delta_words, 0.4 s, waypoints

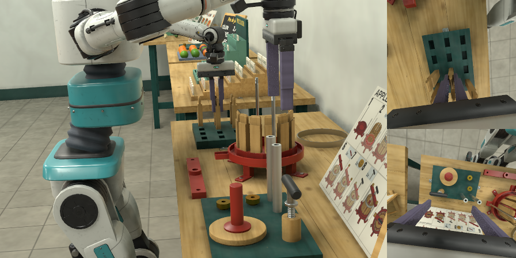R 170 251 1161, 0 100 0, -5 0 100, 128. L 62 451 1952, 0 100 0, -100 0 -6, 15. Base. Camera 554, -1 26 97, 100 5 0

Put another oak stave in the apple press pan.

R right 0 cw 1 L right 9 up 30 near 10 tipaway 0 close 15 B499500500
